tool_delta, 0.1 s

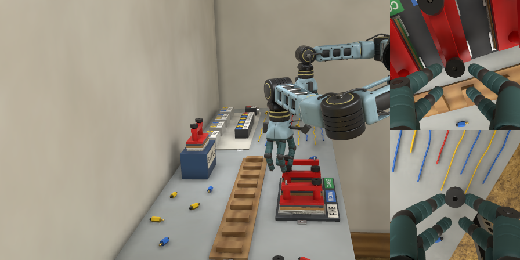R 402 463 2075, 0 100 0, 98 0 21, 22, tips 19 -19 131, 19 20 131, -19 13 129, -19 -13 130. L 219 492 1522, 0 100 0, -51 0 -86, 34, tips 19 25 131, 19 -25 131, -19 -25 131, -19 24 131. Base. Camera 596, -2 24 97, 100 6 0

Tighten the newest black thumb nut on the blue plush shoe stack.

R500500500500500500484t500504499i500493498 L502508500500500451499t500500500i500500500m500500500r500500500 B500500500
